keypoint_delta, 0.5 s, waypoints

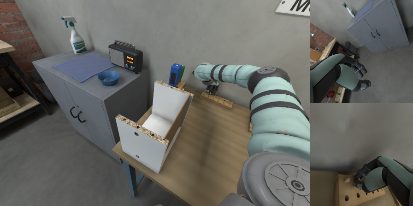R 381 437 599, 14 99 3, 96 -14 25, 2, tips 13 32 104, 20 46 105, 6 47 105. L -720 323 -150, 0 100 -1, 19 -1 -98, 16, tips 12 -25 105, 20 -54 105, 5 -54 105. Base. Head -30 35. Camera 472, 5 68 74, 100 -8 0

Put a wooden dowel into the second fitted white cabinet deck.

R499491500505500501496501499t500501499i500498499m500500500 L499501499500500505501500497t500500500i500500500m500500500 B500500501 E500500
